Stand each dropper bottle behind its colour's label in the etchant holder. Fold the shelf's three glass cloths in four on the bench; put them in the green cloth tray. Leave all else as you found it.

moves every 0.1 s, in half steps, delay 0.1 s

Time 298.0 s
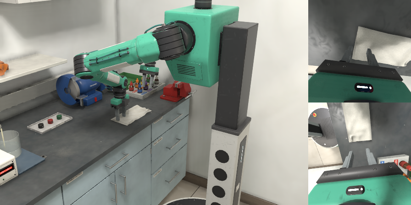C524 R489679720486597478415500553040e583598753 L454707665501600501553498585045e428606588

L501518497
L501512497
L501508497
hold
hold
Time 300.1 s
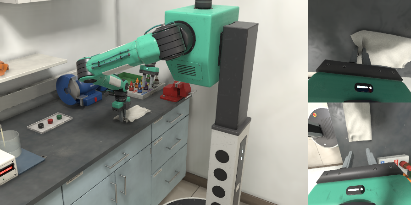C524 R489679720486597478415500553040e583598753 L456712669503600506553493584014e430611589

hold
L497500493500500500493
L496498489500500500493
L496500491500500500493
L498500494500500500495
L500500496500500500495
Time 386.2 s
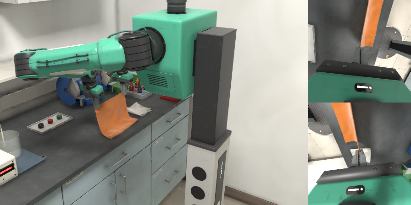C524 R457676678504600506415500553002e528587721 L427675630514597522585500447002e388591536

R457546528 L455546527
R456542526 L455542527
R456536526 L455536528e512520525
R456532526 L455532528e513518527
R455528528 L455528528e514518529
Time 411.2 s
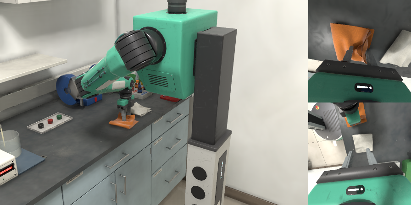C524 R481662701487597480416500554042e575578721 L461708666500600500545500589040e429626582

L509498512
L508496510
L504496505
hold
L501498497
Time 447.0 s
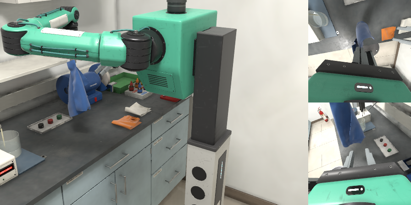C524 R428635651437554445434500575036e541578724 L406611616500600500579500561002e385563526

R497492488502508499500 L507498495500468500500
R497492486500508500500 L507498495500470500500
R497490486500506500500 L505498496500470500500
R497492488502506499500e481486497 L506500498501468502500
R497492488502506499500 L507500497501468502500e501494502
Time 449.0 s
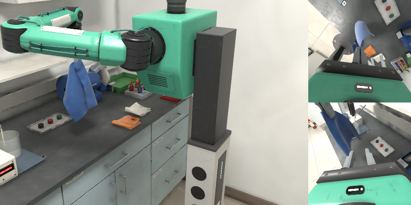C524 R423628642428556459450500587036e533580723 L410611615500600500489500599002e385561526

hold
hold
hold
R503500497
hold
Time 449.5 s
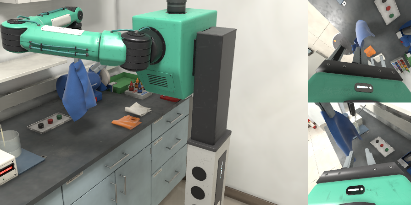C524 R423628642428556459450500587036e533580723 L410611615500600500489500599002e385561526

hold
R501498497
hold
hold
hold
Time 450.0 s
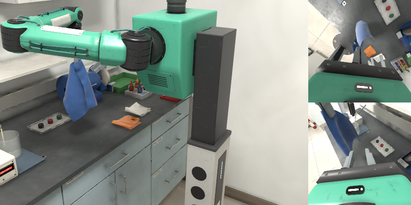C524 R423629642428556459450500587036e533581723 L410611615500600500489500599002e385561526

hold
hold
hold
hold
hold
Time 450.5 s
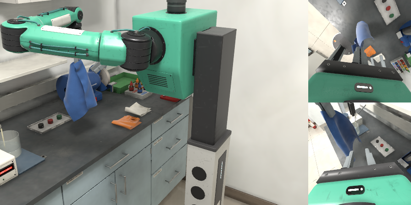C524 R423629642428556459450500587036e533581723 L410611615500600500489500599002e385561526

hold
hold
hold
hold
hold
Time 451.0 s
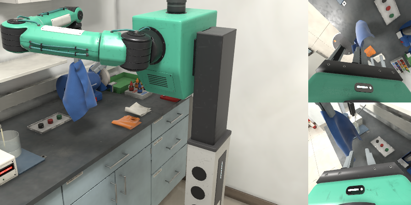C524 R423629642428556459450500587036e533581723 L410611615500600500489500599002e385561526

hold
hold
hold
hold
hold
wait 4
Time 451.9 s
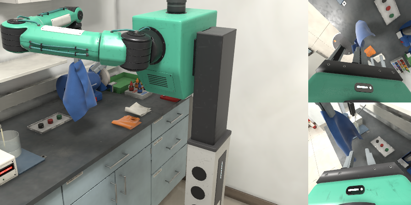C524 R423629642428556459450500587036e533581723 L410611615500600500489500599002e385561526

hold
hold
hold
hold
hold
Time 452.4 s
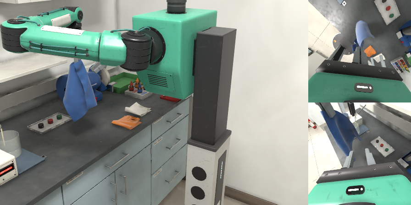C524 R423629642428556459450500587036e533581723 L410611615500600500489500599002e385561526

hold
hold
hold
hold
hold
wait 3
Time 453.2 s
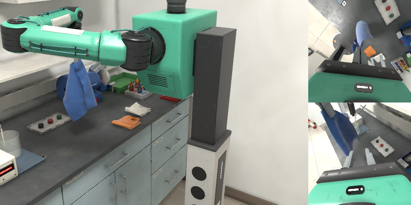C524 R423629642428556459450500587036e533581723 L410611615500600500489500599002e385561526

hold
hold
hold
hold
hold
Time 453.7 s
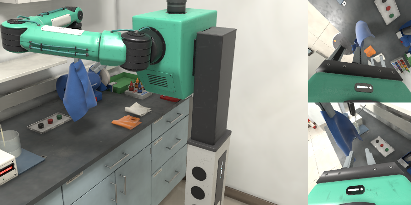C524 R423629642428556459450500587036e533581723 L410611615500600500489500599002e385561526

hold
hold
hold
hold
R494502496500492500500
R487506494498486501500e473462498
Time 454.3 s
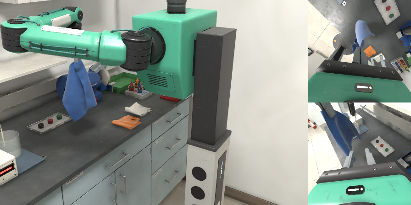C524 R423629642429556458449500586036e533581723 L410611615500600500489500599002e385561526

R481506495498482501500e464448495 Le501500502
R481506495498480501500e460446492 Le501498502
R481504495499482503497
R478506498499482503497
R477508496499478503500e483546496
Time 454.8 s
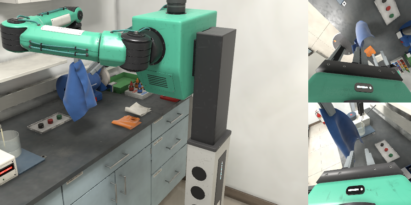C524 R417631642436554446435501576033e525569721 L410611615500600500489500599002e385560526

R476508494499476503500e491590495
R475508497499472503500e487594490
R473510498497470503500
R470508495495470504500
R472510490497472503500
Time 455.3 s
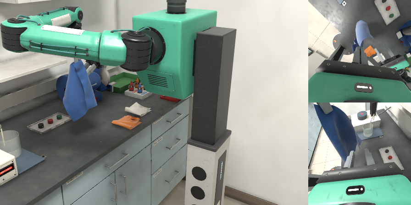C524 R409634641451552430418501557033e520587719 L410611615500600500489500599002e385560526

R476510488499480503500
R481512484499488503500
R487514479
R489512478
R490512476
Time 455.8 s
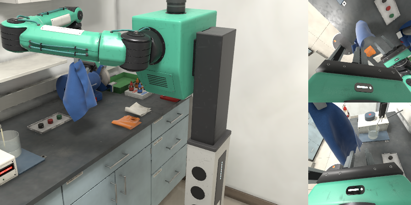C524 R403638637461550423411500545033e512597713 L410611615500600500489500599002e385560526

R490514476e476502488
R490514476e476502488
R491510478
R493508483
R496504489
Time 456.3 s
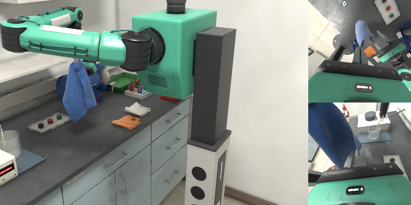C524 R400641631460550423411500546033e507598711 L410611615500600500489500599002e385560526

R500502494
hold
hold
hold
hold
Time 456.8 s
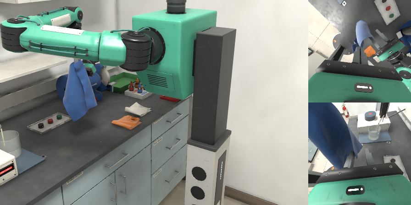C524 R400642631460550423411500546033e505598710 L410611615500600500489500599002e385560526

hold
hold
R504496499
hold
R502498499
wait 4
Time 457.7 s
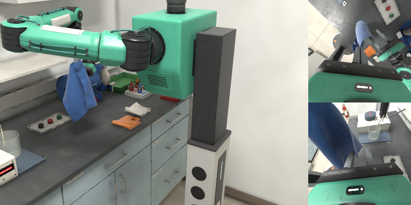C524 R400642631460550423411500546033e506598710 L410611615500600500489500599002e385560526

hold
hold
hold
hold
R505498496500500500485
R507498495500500500467
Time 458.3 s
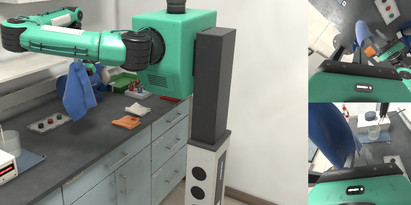C524 R400642631460550423411500546033e506598710 L410611615500600500489500599002e385560526

R507498497
R507498497
hold
R503498497
hold
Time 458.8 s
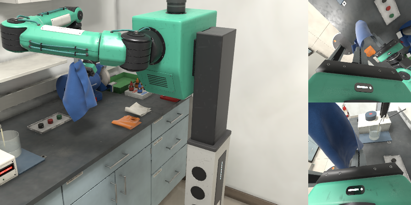C524 R401642630460550423411500546002e506598710 L410611615500600500489500599002e385560526

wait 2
R507498502504500499500 L501500497500508500500
R510496504507502497500 L501500497501516502500
R511494506509502494500 L499500498501522502500
R514492507510502494500 L499502496500528500500
R516494509512502493500 L499502496500532500500
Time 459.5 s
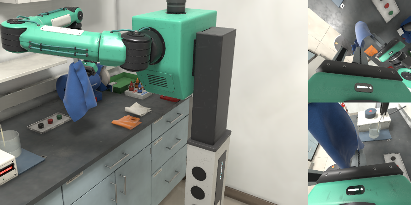C524 R402641631461554426412500547002e507594711 L410612615500600500500500600002e385561526

R517494510512502493500 L500502496501532502500
R517494510512500493500 L500502496501532502500
R516494509512500493500 L499502496501532502500
R514492509512502493500e494462502 L499502496500532500500
R516494509512502493500e494458502 L500504496500532500500
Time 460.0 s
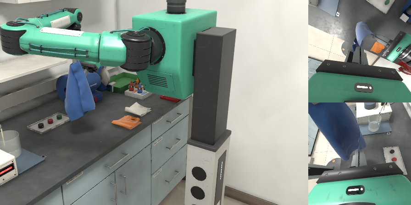C524 R406640634464565433412500548002e507585714 L409613614499600501531500595002e385562525

R516494509513502495500e494464500 L500504496501532502500
R517494510513502495500 L500502496501532502500
R517490510512502493500 L499500496501532502500
R517492510512502493500 L499502496500532500500
R513492506512502493500 L499502496500532500500
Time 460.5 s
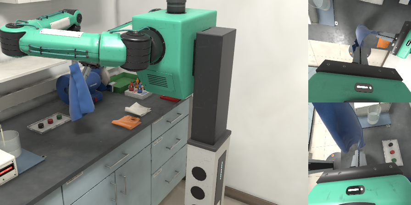C524 R410639637466574442413500550002e507574714 L408614613498600501559500581002e385564524

R512492504512500493500 L499502496501532502500
R512490502512500493500 L499502496503532501500
R513490501512502493500 L500502496502532499500
R513488501512500493500 L500502496500532500500e500502500
R512488504512500491500 L499502498501532502500
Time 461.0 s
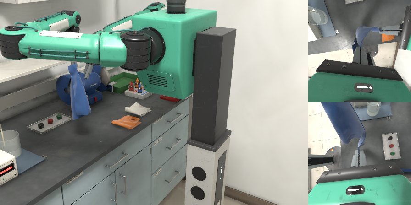C524 R414637639471582451414500551002e505566714 L407615613499600503581499559002e385566522

R513490506513500490500 L499504498501530502500
R512490504512500493500 L499506496500530500500
R513490501512502493500 L499506496502532499500
R514490503512502493500e489470489 L499508496503532501500
R512490504512500493500 L498510494503532501500
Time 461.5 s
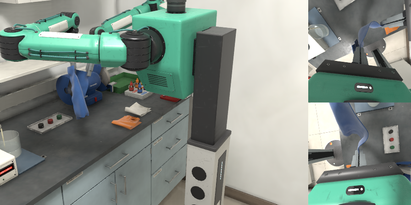C524 R417634640477589461414501552002e503558711 L407617612499600504595499532002e384567521

R512488504512500493500 L500510496502532499500e500504494
R512488504512500493500 L500510496502532499500
R514488503512502493500 L499508496503532501500
R514488503512502493500 L499510496503532501500
R514490503512500493500 L499510496502532499500
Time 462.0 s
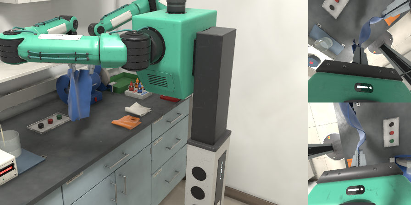C524 R420631642483595472415500552002e501550709 L406620611501600506600499501002e384569518

R512490504512500493500 L499510496502532499500
R512488504512502493500 L499508496503530501500
R514488503512500493500 L499510496503530501500
R514488503512500493500 L500510496500532500500
R514488503512500493500 L500510496500532500500
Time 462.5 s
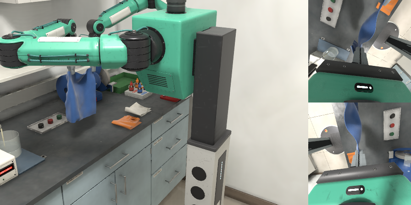C524 R423629643490598484415500553002e498544705 L405623610503600507596500471002e384572516

R512488504512502493500e490478485 L499508498503530501500
R510492503509502494500e488486485 L499506498503524501500e500502496
R509494501505500496500e492492490 L500504496502518499500
hold
R504496500502500499500
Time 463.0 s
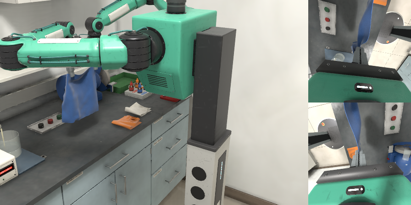C524 R425626644495600493415500553002e496539702 L404626610505600508585500448002e384573515

L503498501
R502498499
hold
hold
hold
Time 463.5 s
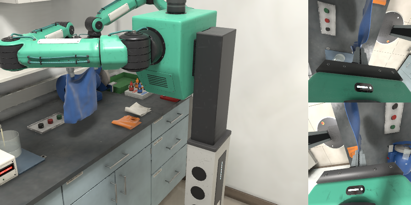C524 R425626644496600493415500553002e496539702 L404626610505600508585500448002e384573515

L504498500
hold
hold
hold
hold
